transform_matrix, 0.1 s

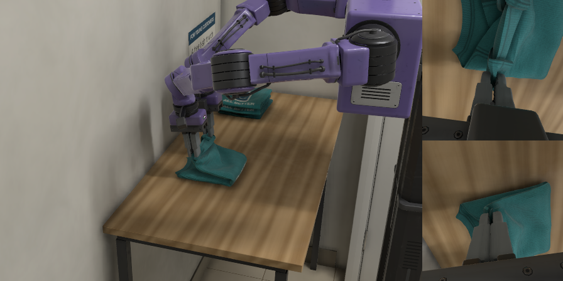R 495 -74 92, -13 5 -99, -99 8 14, 5. L 506 57 90, -15 -4 -99, -99 8 15, 8. Base. Camera 144 1451 842, 20 -87 -45, -97 -22 1
right matrix: -0.084 -0.988 -0.133 0.495 -0.996 0.077 0.055 -0.074 -0.044 0.137 -0.990 0.092; gripper: 0.005
left matrix: -0.069 -0.987 -0.148 0.506 -0.996 0.075 -0.039 0.057 0.050 0.145 -0.988 0.090; gripper: 0.008
base: 0.000 0.000 0.000

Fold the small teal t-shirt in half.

right matrix: -0.087 -0.986 -0.143 0.509 -0.995 0.079 0.059 -0.075 -0.047 0.147 -0.988 0.072; gripper: 0.000
left matrix: -0.070 -0.985 -0.155 0.520 -0.996 0.077 -0.041 0.057 0.052 0.152 -0.987 0.070
